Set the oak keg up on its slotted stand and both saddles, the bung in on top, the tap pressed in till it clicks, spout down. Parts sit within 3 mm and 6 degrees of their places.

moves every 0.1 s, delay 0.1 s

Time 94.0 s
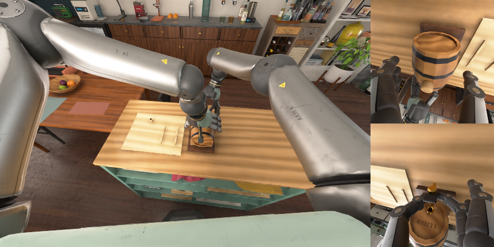C550 R527628382475593473597526498011t500484644i523578646m500513646r477578644e555542325 L520611340525591534403522512126t500576645i523426646m500426647r477426646e434516312

hold
hold
R499499496 L499500499
R498499495 L498500499
hold
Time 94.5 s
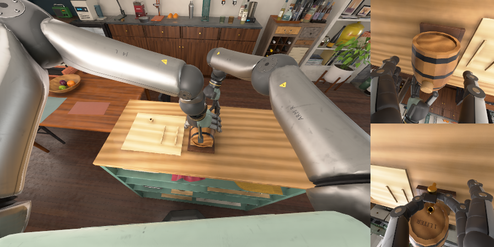C550 R527628381475593473597526498011t500484644i523578646m500513646r477578644e556542325 L520611340525591534403522512126t500576645i523426646m500426647r477426646e434516312

L499499498
L499499498
hold
R500499494 L500502500
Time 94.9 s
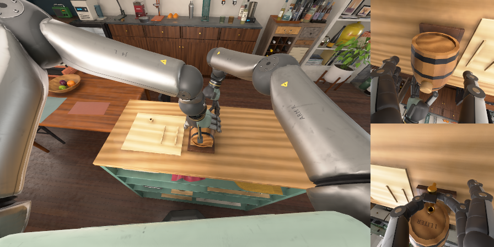C550 R527628381475593473597526498011t500484644i523578646m500513646r477578644e556541325 L520611340525591534403522512126t500576645i523426646m500426647r477426646e434516312

R498499488500501500500 L501510503
R497498485501502500500e526492499 L503517505
R498498489 L505519505
L505518505
